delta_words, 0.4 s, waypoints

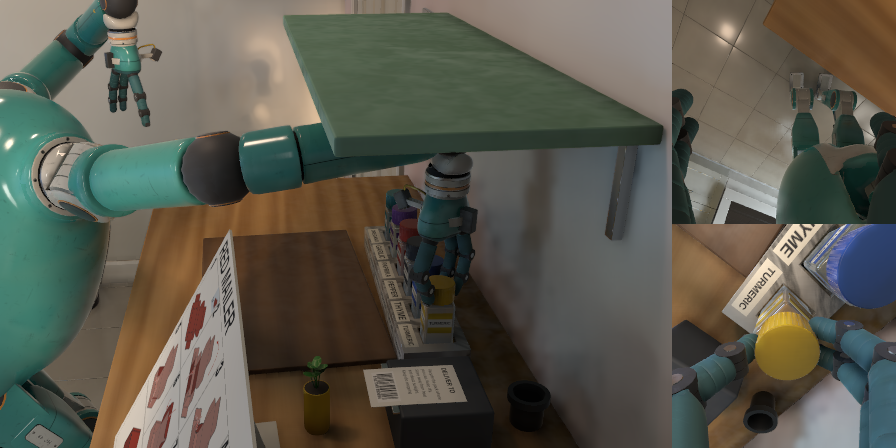R 144 500 930, -2 100 2, 65 0 76, 33, tips 0 -24 145, 12 25 146, -12 26 146. L -445 422 1592, 0 100 1, 61 1 -80, 126, tips 0 75 145, 12 -74 147, -12 -74 147. Base. Camera 617, 0 40 92, 100 0 0

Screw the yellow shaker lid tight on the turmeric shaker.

R up 1 away 1 cw 1 close 15t500532485i500474489m500472489 L right 0 B500500500
